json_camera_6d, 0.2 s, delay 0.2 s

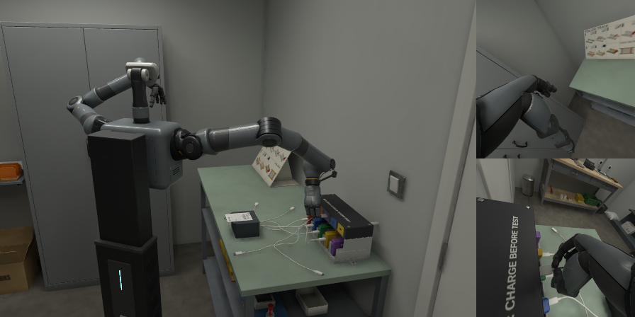R 342 250 1481, 23 90 38, -38 44 -81, 0, tips 15 38 108, 24 51 110, 6 44 67, -13 42 60. L -431 -294 1858, -1 95 30, -31 28 -91, 96, tips 17 13 122, 29 -106 123, 6 -107 125, -18 -107 121. Base. Camera 1668, 1 -95 -30
{"right": {"position": [0.342, 0.250, 1.481], "rotation": [0.897, -0.043, -0.439, -0.377, 0.442, -0.814], "gripper": 0.000, "thumb": [0.015, 0.038, 0.108], "index": [0.024, 0.051, 0.110], "middle": [0.006, 0.044, 0.067], "ring": [-0.013, 0.042, 0.060]}, "left": {"position": [-0.431, -0.294, 1.858], "rotation": [0.951, 0.102, -0.292, -0.309, 0.283, -0.908], "gripper": 0.096, "thumb": [0.017, 0.013, 0.122], "index": [0.029, -0.106, 0.123], "middle": [0.006, -0.107, 0.125], "ring": [-0.018, -0.107, 0.121]}, "base": [0.000, 0.000, 0.000]}

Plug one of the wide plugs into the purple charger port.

{"right": {"position": [0.343, 0.249, 1.482], "rotation": [0.898, -0.046, -0.437, -0.374, 0.445, -0.814], "gripper": 0.009, "thumb": [0.017, 0.027, 0.109], "index": [0.025, 0.066, 0.109], "middle": [0.006, 0.043, 0.074], "ring": [-0.013, 0.040, 0.066]}, "left": {"position": [-0.431, -0.294, 1.859], "rotation": [0.951, 0.102, -0.292, -0.310, 0.282, -0.908], "gripper": 0.096, "thumb": [0.017, 0.013, 0.122], "index": [0.029, -0.106, 0.123], "middle": [0.006, -0.107, 0.125], "ring": [-0.018, -0.107, 0.121]}, "base": [0.000, 0.000, 0.000]}
